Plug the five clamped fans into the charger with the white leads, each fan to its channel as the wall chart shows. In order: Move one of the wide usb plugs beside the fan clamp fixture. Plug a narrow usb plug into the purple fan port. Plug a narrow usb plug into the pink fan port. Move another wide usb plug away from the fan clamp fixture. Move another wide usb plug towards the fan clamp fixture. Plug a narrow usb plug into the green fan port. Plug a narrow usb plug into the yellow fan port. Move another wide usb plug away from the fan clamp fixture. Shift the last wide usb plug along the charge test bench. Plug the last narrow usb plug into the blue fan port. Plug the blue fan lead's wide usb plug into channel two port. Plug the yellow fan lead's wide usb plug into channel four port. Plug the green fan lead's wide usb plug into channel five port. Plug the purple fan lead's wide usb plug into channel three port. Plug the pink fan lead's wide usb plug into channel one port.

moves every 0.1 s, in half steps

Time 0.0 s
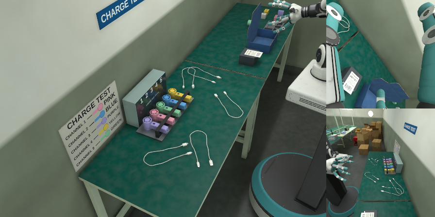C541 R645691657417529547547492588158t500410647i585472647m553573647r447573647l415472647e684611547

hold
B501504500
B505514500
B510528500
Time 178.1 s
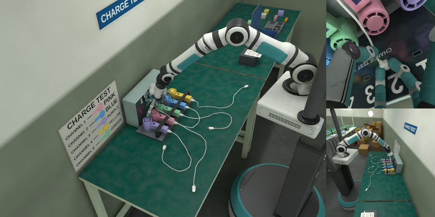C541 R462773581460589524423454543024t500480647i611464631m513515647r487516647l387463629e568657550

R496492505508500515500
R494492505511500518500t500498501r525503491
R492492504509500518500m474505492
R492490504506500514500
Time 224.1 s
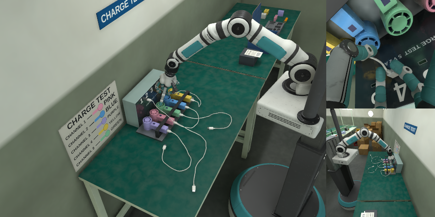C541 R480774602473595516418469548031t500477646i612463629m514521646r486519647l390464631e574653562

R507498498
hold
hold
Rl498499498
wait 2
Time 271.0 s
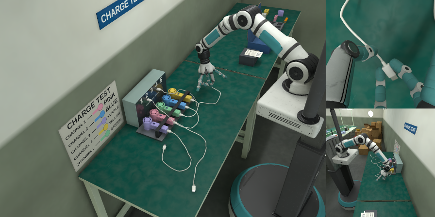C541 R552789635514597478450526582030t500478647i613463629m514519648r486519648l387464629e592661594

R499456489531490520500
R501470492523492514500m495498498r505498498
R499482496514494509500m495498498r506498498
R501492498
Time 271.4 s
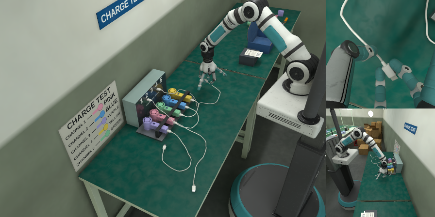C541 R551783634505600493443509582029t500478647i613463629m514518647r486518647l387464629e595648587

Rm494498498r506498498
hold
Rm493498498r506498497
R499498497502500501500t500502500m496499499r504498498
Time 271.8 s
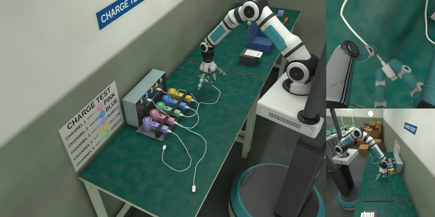C541 R551783634505600493443509582029t500478647i613463629m514518647r486518647l387464629e596647586

R482494490505496504500t500503499i499500501m497498498r504497498
R460488479508488507500t500509496i496501504m494493496r507492496l504501503
R429478465513480512500t500516491i494502505m490488492r511487492l506502505
R404474453517476518500t500516490i494502505m488487491r512486491l506502505
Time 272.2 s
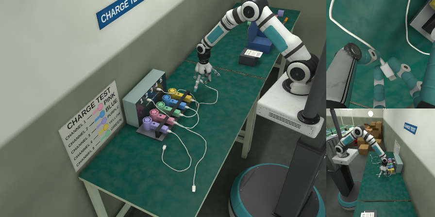C541 R539780629499600501435499576015t500489641i609464633m514512644r487511645l391465633e593645582

R391472447521472521500t500510494i494502505m489490493r511490493l506502505
R389470446520472523500t500503499i494502505m490495495r510495495l506502505
R391470447520474523500t500495504i494502505m493500499r507501499l506502504
R396474450518476522500t500494504i494502504m493501499r506502499l506502504
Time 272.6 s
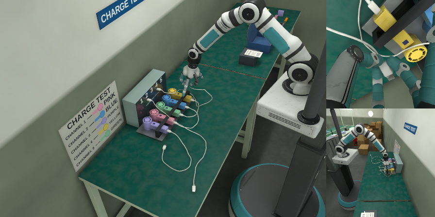C541 R515775618482597514423477560010t500493640i602467638m514509644r487508644l399467638e588642571

R414480460513480519500t500494504i494502504m494502500r506502500l506502504
R434488471508488515500t500494504m494502500r505503500l507502504
R443496480505492510500t500494503i497501502m495502500r505503500l506502504
R449502484502494507500t500489505i515495488m498504501r501506501l486495489
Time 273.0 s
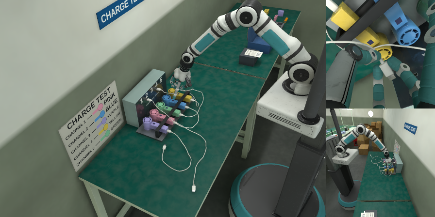C541 R499773612472594517421467551017t500486644i597468641m514512646r486511646l405469642e584643566

R450508486t500490505m498505501r501506502l482494487
R453512489t500491504m497505501r502506501
R461512496501500503500t500499500m496504500r504504500
R472508504t500502499i502500498m495502500r505502500
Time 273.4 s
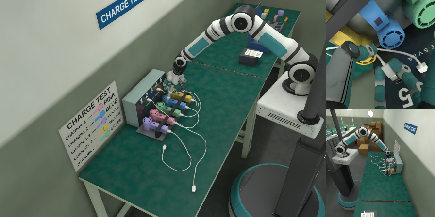C541 R490776611471594518421466550029t500478647i612463629m514518648r485518648l387463629e578649566

R480504510t500503499r506501499
R488502513m494499499r506500499
R494498511m494498498r507499498
R501498504r507498498
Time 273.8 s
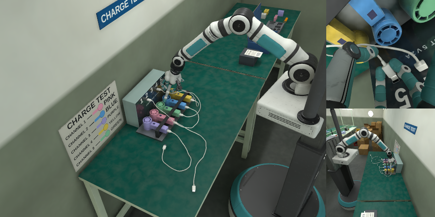C541 R487777613470594517421466550028t500480647i613464629m514518648r486519648l387463629e576653567

Rm493497497r507497498
Rr508497497
Rm492497497r508497497
Rm491497497r508497497
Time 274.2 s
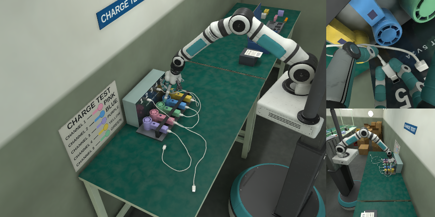C541 R487777613470594518421466550027t500480647i613464629m514517648r486518648l387463629e576653567

Rm491497496r509497497
R502498501m491497496r509496496
R499500502500502500500m490497496
R497502503499502502500m490497496r510497496
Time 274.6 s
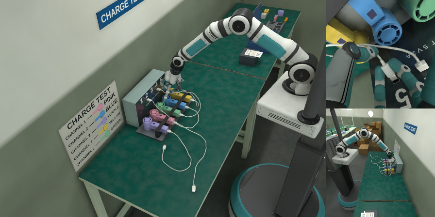C541 R486777613470594518421466551025t500480647i613464629m513516647r486516647l387463629e576653567

R496500505499504502500
R498498508499504502500m489497496r511497496
R498500508501504503500
R498500508501504504500r512497496
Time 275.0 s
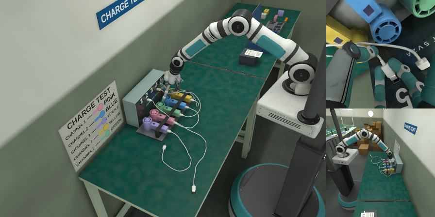C541 R485778614469593519423464553025t500480647i613464629m513516647r486516647l387463629e576654567

R498500506m488497496
R498498506
R499498504r513498496
R497496503r513498495
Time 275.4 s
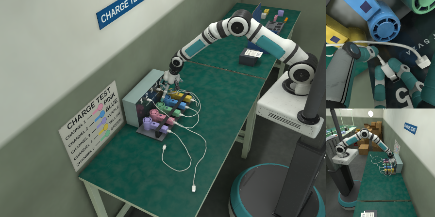C541 R484778615469593519424464554025t500480647i613464629m513516647r487516647l387463629e575655568

R497492503m487497495
R497490503r514497495
Rm486498495r514498495
hold
Rr515499495
Rm485499495
Rt500501499m485500495
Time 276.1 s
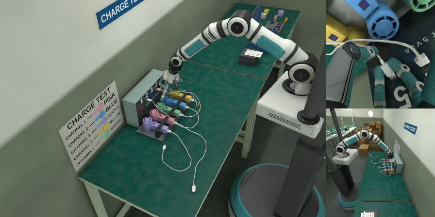C541 R484777616469593519424464554024t500480647i613464629m513514647r487515647l387463629e575655568

R501492503r516500495
R502490501m484500495
R504488501500498500500
R504488501t500501500m484501495
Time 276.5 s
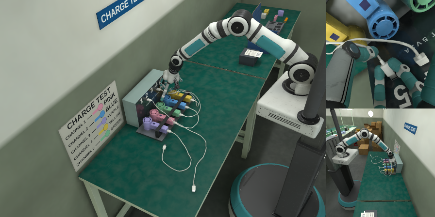C541 R484777616469593518423465553023t500480646i613464629m513515647r487515647l387463629e575655568

R501488503m483501495r517501494
R501488503t500501500
R501488503501498503500
R501486503r518501495
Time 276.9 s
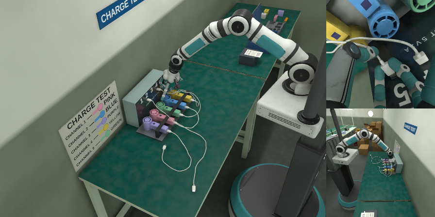C541 R484776616469593518423465553023t500481646i613464629m513515647r487515646l387463629e576654568

R499486502m482501494r518501494
R499486502504498501500m482502494
R499486502m481502494
R499484502r519501494
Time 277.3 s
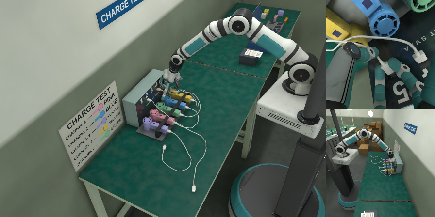C541 R485775616470593519422464551023t500481646i613464629m513515647r487515647l387463629e576654568

R499484504
R497484503m480502494
R497484503501498503500t500499501r520501494
R497484503
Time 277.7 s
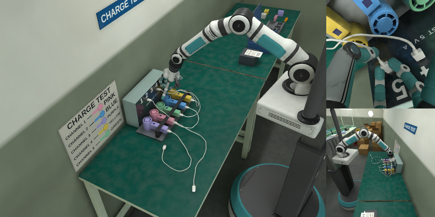C541 R485773616470594518421465551023t500482646i613464629m513515647r487515647l387463629e577653567

R496486505m479502493
R494488506t500498501r520502493
Rm479503493r521502493
hold
Rt500498501m478503493r521502493
Rt500497501
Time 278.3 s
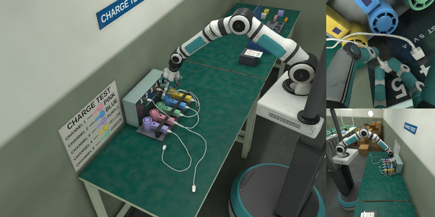C541 R484773616470594518421465551023t500481646i613464629m513515647r487515647l387463629e576653568

hold
Rm477504493r522503493
R494488505504500508500
R494488505505500510500r522503492
R494486505505500510500
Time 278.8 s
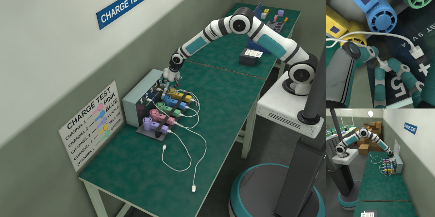C541 R484773616467592520422461550024t500480646i613464629m513515647r487515647l387463629e577652567

R494488505506500508500m476504492r523503492
R494490506504500508500
R492490506t500498501
R494490506503500505500m476505492
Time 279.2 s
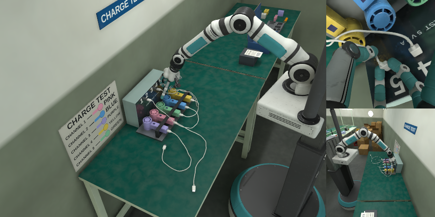C541 R483772616465591521423459550024t500479647i613464629m513514646r487515646l387463629e577652567

Rt500499501r524504492
R494492505m475506493
hold
Rr525504492
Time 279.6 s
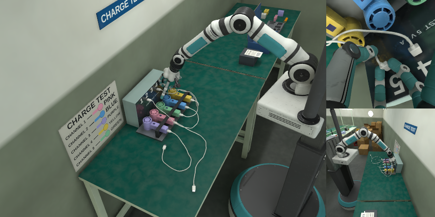C541 R483772616464591521424458549025t500479647i613464629m513515646r487516646l387463629e577652567

Rt500501500
Rm474506492
R497492503505500506500
R495492503505500510500r526503492
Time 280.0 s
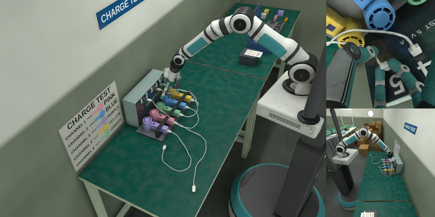C541 R483773616463590523424456549024t500480647i613464629m512516647r487516647l387463629e577651567

R494492505505500512500
R494492506505500510500
R494492505506500508500m474505492r527503492
R492492504t500500499r527503491
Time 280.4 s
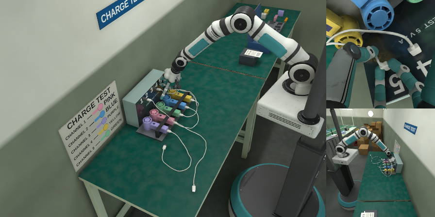C541 R483773616458587525427452548024t500480647i613464629m512516647r487516647l387463629e578651567

R492490506r528503491
Rr528503490
Rm473506492
Rt500501500
Rm473506491r528503490
Rr529503490
Rt500499500m474508491r528505490
R496492505t500495500m476511492r526509490
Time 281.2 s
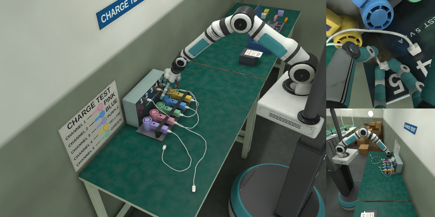C541 R483773617458587525427451548024t500480646i613464629m513516646r487516647l387463629e578651567

R497494503t500490500m479515492r523513490
R499494502t500485500m481519493r520517491
R499494502t500485499m483521493r517518492
R497494501t500494500m485520495r516517494
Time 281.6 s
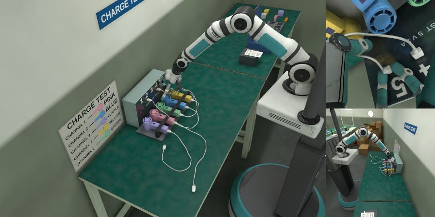C541 R484774616458587525426452547046t500464646i613464629m513524643r487526643l387463629e578651567

R497492503t500500501m486519496r516515495
R495490503t500503501m486518497r516514496
R494490505m486517498r516513497
R495490503m486517499r515511498
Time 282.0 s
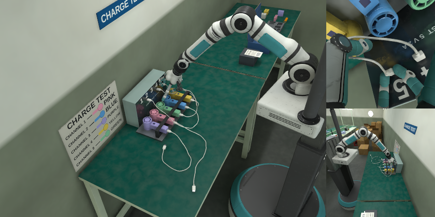C541 R485775615458587525427451547052t500466647i613464629m514530644r487532643l387463629e578650566

R497492501m487516499r514510498
R500494500m488514500r513508499
R502492501m489512499r513506499
R504486499495500494500m490509499r512503499
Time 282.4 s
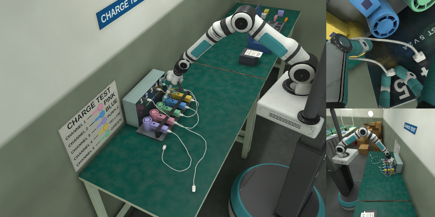C541 R486775615458587525427451547059t500466647i613464629m514537646r487537646l387463629e578650566

R507480498490500484500t500502499m501501500r499499500
R508476496489500482500t500504498i500500501m504492499r495492499
R508476496489500482500t500514495i497501503m499483496r500483496l502501502
R508486496t500523489i494502505m493476491r507477491l505502505
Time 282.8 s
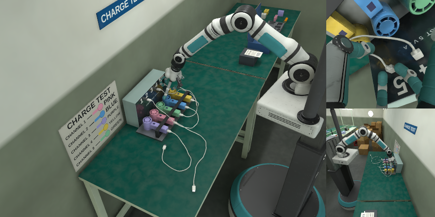C541 R487771614470594518421465551042t500475644i611464631m516527645r484526645l388464630e578649566

R504494499497500495500t500528484i492502507m487475487r513476487l507502506
Rt500490505i504499496m505504503r495504503l499499498
Rm508509508r492510508
R505494497t500479511i505498495
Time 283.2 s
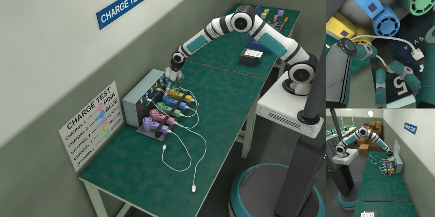C541 R487771614471594518421466551037t500474646i608465634m516522645r484522645l389464630e578650566

R510476495i504498497
R515460486497502501500t500500501i504498496m500500501r500500501l499500500
R506468454492512499500t500501500i504499496
R493492416484524497500i503499497r500499500
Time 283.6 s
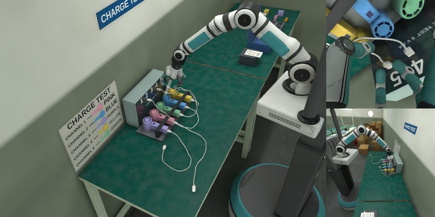C541 R489766607472595516424468557041t500471647i611464630m517523647r483523647l387463629e581645564

R483510388478534495500
R478514376477538495500
R478516371477540495500t500499500
R480516372477540493500
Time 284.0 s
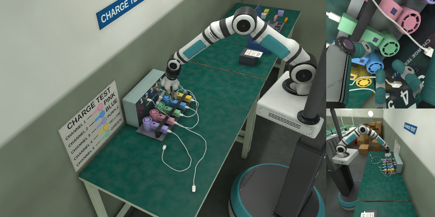C541 R484770580479598507443482580041t500471647i612463629m517523647r483523647l388463630e576646554

R479516374479540493500l500500499
R477516373482540492500
R478516371482540492500l499500499
R478514371484540491500l496499496
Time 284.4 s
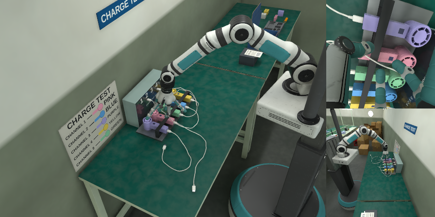C541 R479773552486599499469497595042t500471647i612463629m517523647r483523647l390464632e571651544

R480516372484542491500l496499496
R479520374486542491500
R481534381487546489500
R482548391488550486500l498499498
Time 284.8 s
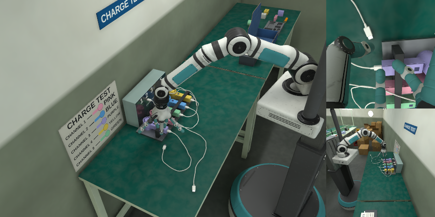C541 R474780526493600493502507600042t500471647i612463629m517523647r483523647l390464632e565659533

R487564420492542487500
R493570450494530492500
R498556466497516497500l497499497
R499534470
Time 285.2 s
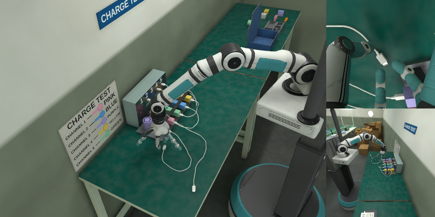C541 R472793514498600491522509597042t500471647i612463629m517523647r483523647l389464631e559674527

R500512481
R502502492
hold
hold
R511514499500506500500
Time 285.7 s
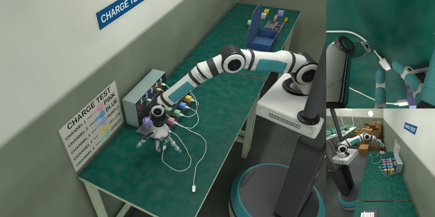C541 R472794513498600491522509597042t500471647i612463629m517523647r483523647l389464631e559675526

R520528498500510500500
R520530498500508500500
R513520500500504500500
R506518500
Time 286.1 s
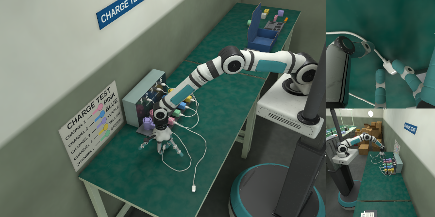C541 R475800512498600491527509596042t500471647i612463629m517523647r483523647l389464631e558677526

R504516499t500502500m498498500r502498500
R502512501t500505500m496495500r503496500
Rt500505500r503496500
Rt500505500r503496500
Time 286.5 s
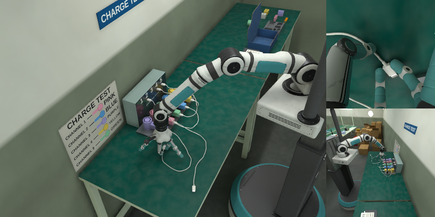C541 R475802513498600491527509596034t500475647i612463629m514520647r484520647l389464631e558679526

R505502497t500502499i500500501m499498499r502499499l499500499
R505504497t500503498i495502505m498497498r503497498l502501501
Rt500503498l504502504
Rt500504498i493503506m496496498r504496498l505502504
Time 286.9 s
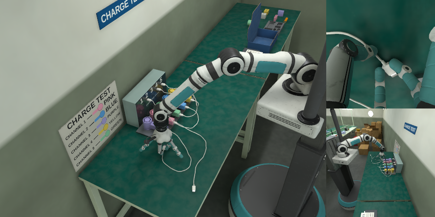C541 R475803512498600492527509596029t500478645i609464632m514517646r485518646l393465634e558679525

R503498499i494502505r504497499l504501503
R503496499
R502494501t500501500i495501503l505501503
R504492501i497501502l505501503
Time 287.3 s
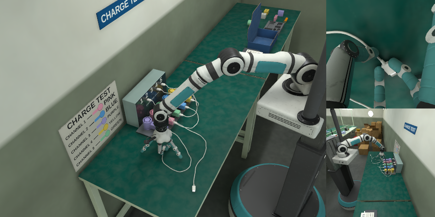C541 R475802512498600491527509596025t500481644i603467638m514515645r486516646l397466638e558679525

R504488501i497501502l505502503
R502484501i496501503l505502503
R502482501l505502503
R504480501i498501501l505502503
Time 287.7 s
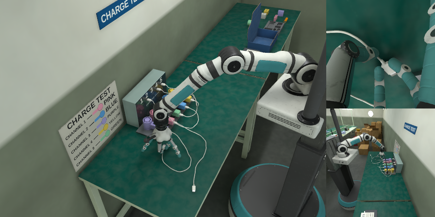C541 R475800512498600491527509596024t500482644i599468641m514515645r486516646l403469641e559677526

R504476499i500500499
R503472499i501500499
R503472499i498501501
R502480501i495502503
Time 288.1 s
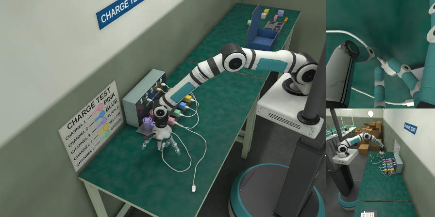C541 R475795512498600491527509596024t500482644i598468640m514515645r486516646l406470643e560673526

Ri496501502
Ri497501502
hold
Ri499500500
R504494501
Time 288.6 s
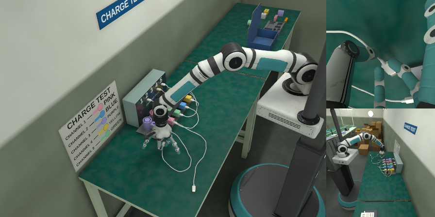C541 R475794512498600491527509596024t500482644i593470643m514515645r486516646l407470643e560673526

R503478503500498500500
R501462511500492500500
R493452536502470501500
R488452559502450501500
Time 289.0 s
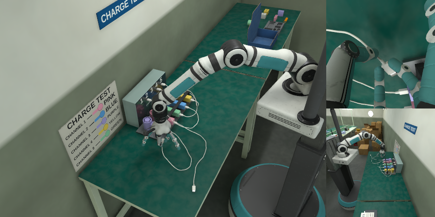C541 R474788516498600491517509598024t500482644i593470643m514515645r486516646l407470643e561669527

R485458567502446501500
R486466563503450499500
R491484548503464499500
R495504534502480501500
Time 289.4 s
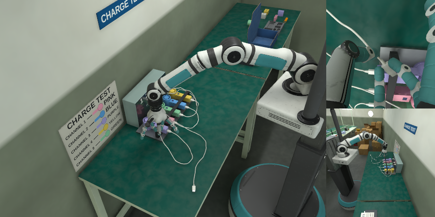C541 R471781528502600493482508598024t500482644i593470643m514515645r486516646l407470643e560670533

R497516524
R496516518
R501510509500500500500
R503502503
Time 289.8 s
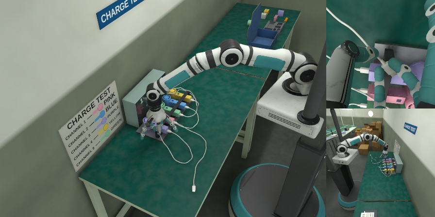C541 R470785532502600493479507598024t500482644i593470643m514515645r486516646l407470643e559674535

hold
hold
R502500501
R501504503
R501506503
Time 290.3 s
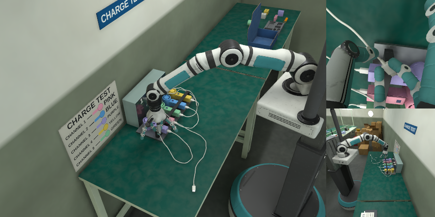C541 R470786533502600493479507598024t500482644i593470643m514515645r486516646l407470643e559674535

R502506501
R504506501
R504506501
R504506501
